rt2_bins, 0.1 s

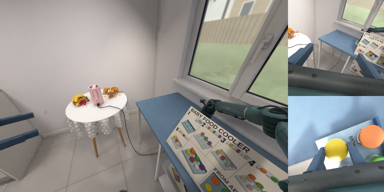R 577 -521 842, 33 4 -94, 8 -100 -2, 55. L 417 322 1135, 62 -76 -19, -78 -63 -1, 110. Base. Camera 118 -16 1386, 84 -16 -51, -18 -98 0

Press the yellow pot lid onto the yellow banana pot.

0 128 128 125 128 128 128 149 128 128 128 128 128 128 0 128 128 128
